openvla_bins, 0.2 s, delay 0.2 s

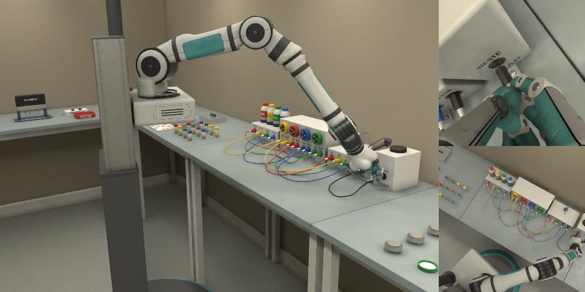R 538 108 1492, 58 65 48, -67 72 -16, 17, tips 0 29 94, 10 -3 148, -1 -7 133, 7 -11 113, -9 -2 148. Base. Camera 578, -3 -96 -27

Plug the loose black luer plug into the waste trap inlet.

129 128 128 130 129 124 30 128 128 128 127 127 128 128 128 128 128 128 128 128 128 128 128 128 128
